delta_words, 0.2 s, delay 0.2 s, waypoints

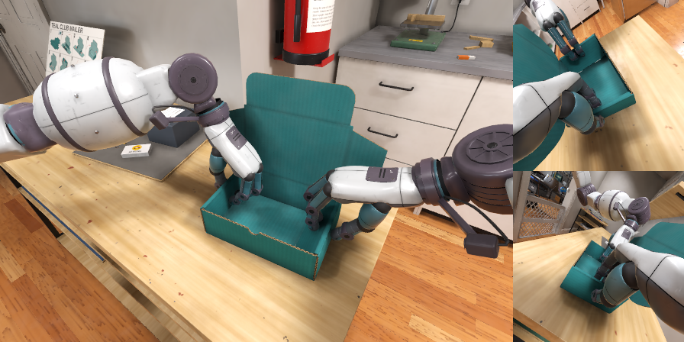R 115 380 318, -28 95 15, -84 -32 44, 21, tips 21 38 154, 30 79 155, 6 79 155. L -71 404 435, -22 97 11, -88 -25 40, 5, tips 21 -45 152, 30 -69 153, 6 -72 153. Base. Camera 441, -2 62 79, 100 3 0

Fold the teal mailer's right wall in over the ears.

R down 18 tipnear 2 tipright 3 close 5t500501500i500498500m500496499 L left 1 down 8 tipleft 1 close 5t504476491i500511496m500506498 B500500500
